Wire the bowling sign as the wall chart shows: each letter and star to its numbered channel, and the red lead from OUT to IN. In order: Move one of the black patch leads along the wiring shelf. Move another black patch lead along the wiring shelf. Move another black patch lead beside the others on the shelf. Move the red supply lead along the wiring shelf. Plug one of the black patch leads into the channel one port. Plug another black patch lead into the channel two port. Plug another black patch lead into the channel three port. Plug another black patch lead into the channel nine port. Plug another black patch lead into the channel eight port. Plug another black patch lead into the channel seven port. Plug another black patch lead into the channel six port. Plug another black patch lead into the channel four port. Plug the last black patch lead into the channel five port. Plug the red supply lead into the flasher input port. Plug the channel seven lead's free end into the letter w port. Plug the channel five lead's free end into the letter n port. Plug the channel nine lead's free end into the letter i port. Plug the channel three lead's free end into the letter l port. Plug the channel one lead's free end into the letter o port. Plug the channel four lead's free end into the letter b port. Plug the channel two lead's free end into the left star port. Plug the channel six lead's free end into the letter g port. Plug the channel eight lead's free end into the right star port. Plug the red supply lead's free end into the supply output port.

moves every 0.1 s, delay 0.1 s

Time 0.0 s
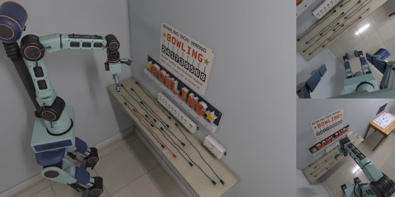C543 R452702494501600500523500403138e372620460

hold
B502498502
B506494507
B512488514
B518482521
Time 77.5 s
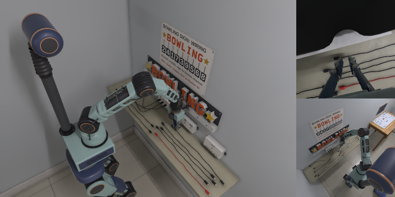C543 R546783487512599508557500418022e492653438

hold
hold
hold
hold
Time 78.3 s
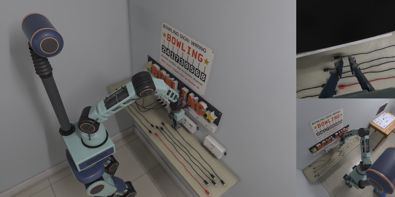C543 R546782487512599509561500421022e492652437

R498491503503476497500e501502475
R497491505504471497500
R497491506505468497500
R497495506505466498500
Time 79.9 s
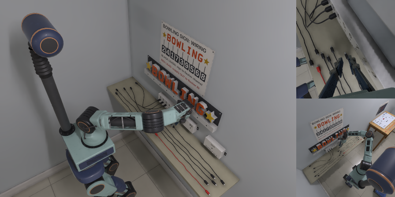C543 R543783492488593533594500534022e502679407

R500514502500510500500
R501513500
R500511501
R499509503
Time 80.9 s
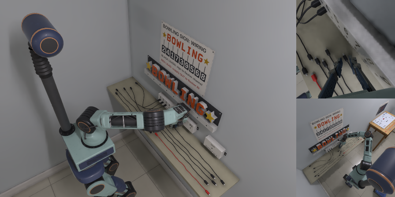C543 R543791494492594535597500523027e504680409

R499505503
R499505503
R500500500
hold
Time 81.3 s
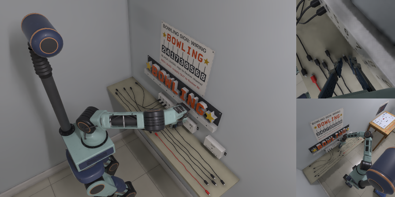C543 R543792494492594534597500523027e504681410

hold
hold
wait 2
R500500500500500500473
hold
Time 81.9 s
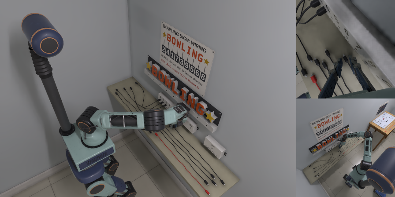C543 R543792494492594534597500523027e504680410

hold
hold
hold
hold
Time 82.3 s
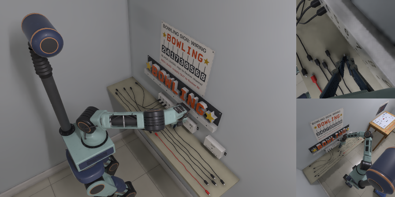C543 R543792494492594534597500523011e504680410

hold
hold
R501491499500503500500
R501482498500507500500
R500479496500514500500
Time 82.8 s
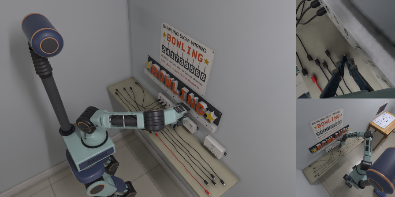C543 R543789494493594535598500520011e502677409

R501482493500522500500
R502483490500528500500
R503482488500530501500
R503481486500532501500
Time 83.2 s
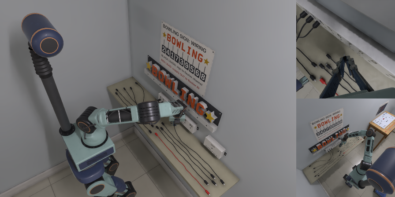C543 R543782491504593535600499491011e497665410

R504482485499532500500
R505483484499532500500
R506484485500531500500
R507488488500528500500
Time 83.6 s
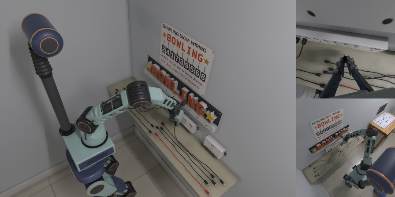C543 R545773484522593528580499440011e483645423

R509492492499523500500
R511500499499516500500
R511505504500509500500
R507505503
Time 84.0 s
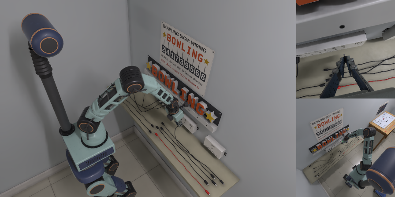C543 R549771482530593521558500419011e481642433

hold
R500500500
hold
R500500501500501500500
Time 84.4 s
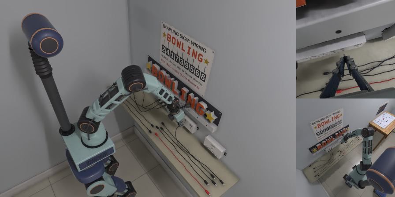C543 R551772482530593520557500418011e482642434

R504499503500503500500
R507499506500504500500
R508500506e505504504
R507500505e505504500
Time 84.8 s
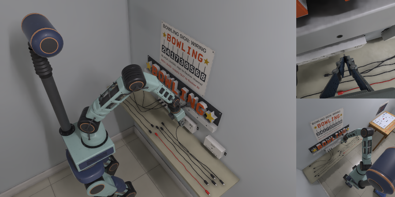C543 R552771484531593519554500416011e482642436

R507500503
R507500505
R509500506
R510500507
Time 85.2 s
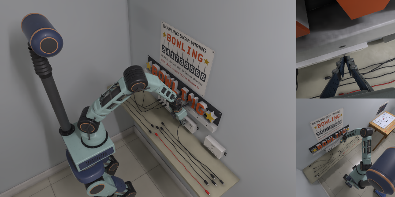C543 R555771485530593519553500416011e484644436

R510500506
hold
hold
R503500503501500498515
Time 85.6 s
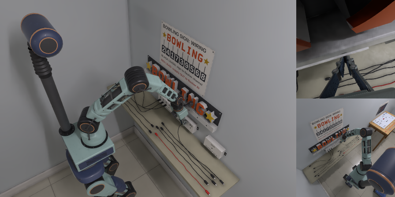C543 R556771486529594518554500416011e485645436

R501499501501500498511
R500499500
R499498501
R498490500
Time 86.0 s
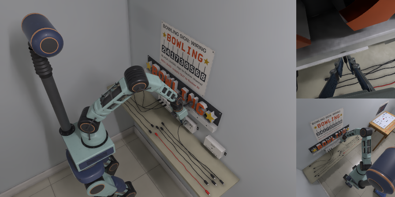C543 R556771486531593519554500416021e484644436

R495482498500499500500
R490479497500491500500
R486481499500482500500
R482490504500475500500
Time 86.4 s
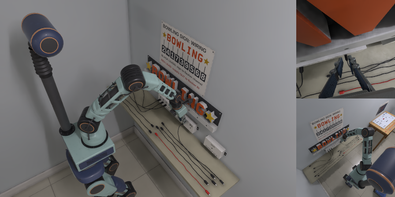C543 R553765486530593521558499419022e480641432

R479498509500471500500
R477506512500470501500
R477510512500470501500
R479513512501470501500
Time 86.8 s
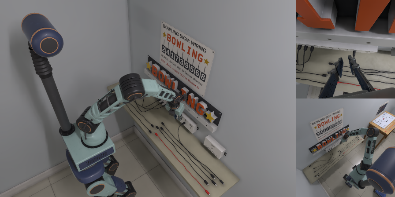C543 R544763489519593530586499448022e481644420

R480514511501470501500
R481515511500470500500
R482516511500471500500e520530487
R483517510500470500500
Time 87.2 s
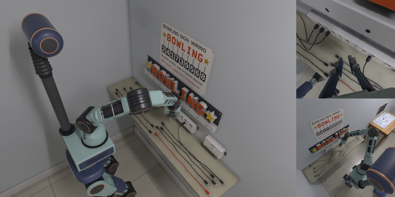C543 R534770494502594535600499497022e491658410

R486518507500471500500
R489516507500475500500
R491515506500480501500
R493517504500487501500
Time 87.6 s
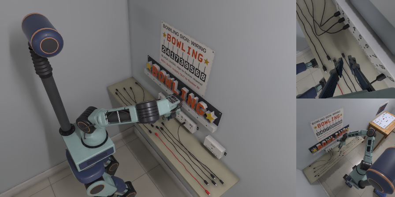C543 R529777497489594533594499534022e497667409

R495517503500494500500
R497511502
hold
hold
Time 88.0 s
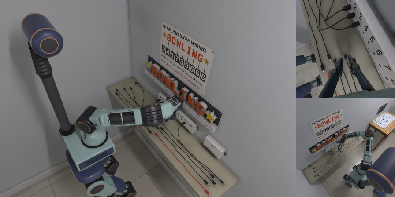C543 R527783499484594531589500546022e501673411

hold
R499506501500498500500
R498511502500495500500
R499513501
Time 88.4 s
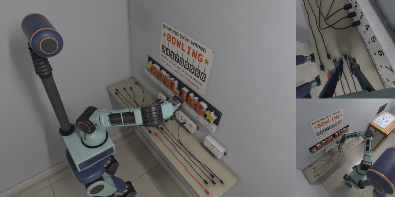C543 R527785499483594531588500548022e502674411

R500513499
R499511500
R499509503
hold
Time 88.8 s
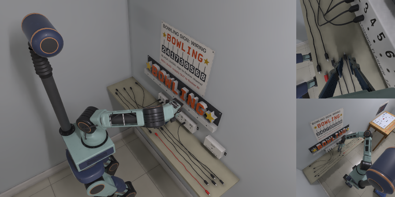C543 R526790499482594530587500549022e504678413

hold
R499500500
hold
hold
